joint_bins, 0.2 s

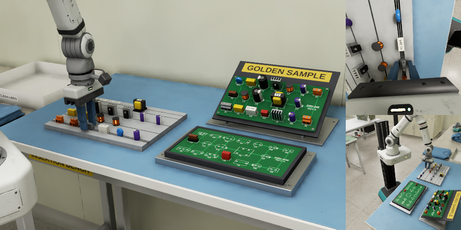R joints -31 36 124 0 20 97, 423 221 33, -1 -1 -100, -91 -41 1, 25. Torso joints 569. Base. Camera -53 -915 553, 51 76 -39, 82 -57 -5

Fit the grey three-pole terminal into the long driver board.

128 129 128 128 127 128 58 128 128 128 128
